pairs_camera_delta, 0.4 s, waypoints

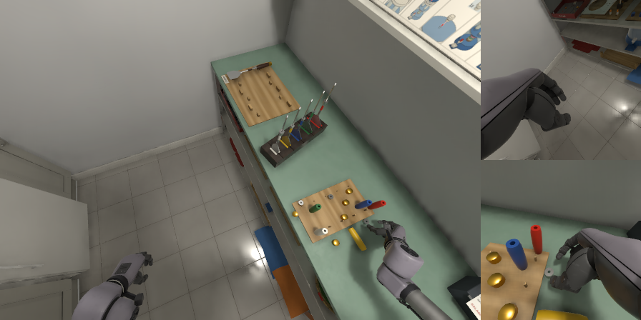R 550 266 752, -14 2 99, 98 -15 14, 21, tips 15 22 124, 23 72 126, 5 43 74, -11 40 66, -27 37 59. L -339 399 672, 3 62 79, 7 78 -62, 26, tips 15 -26 124, 22 -68 126, 5 -68 126, -11 -40 66, -27 -38 59. Base. Camera 851, 0 -44 -90

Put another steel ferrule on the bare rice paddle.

R: position x=+1 y=+4 z=+26 rotation rx=-0.1 ry=+0.2 rz=+0.0 grip=+1 thumb thumb_x=+0 thumb_y=+1 thumb_z=+0 index index_x=+0 index_y=-2 index_z=+0 middle middle_x=+0 middle_y=+0 middle_z=+0 ring ring_x=+0 ring_y=+0 ring_z=+0 little little_x=+0 little_y=+0 little_z=+0 | L: position x=-1 y=+0 z=+0 rotation rx=+0.0 ry=-0.1 rz=+0.0 grip=+1 thumb thumb_x=+0 thumb_y=+0 thumb_z=+0 index index_x=+0 index_y=+0 index_z=+0 middle middle_x=+0 middle_y=+0 middle_z=+0 ring ring_x=+0 ring_y=+0 ring_z=+0 little little_x=+0 little_y=+0 little_z=-1 | base forward=+0 left=+0 turn_left=+0.0
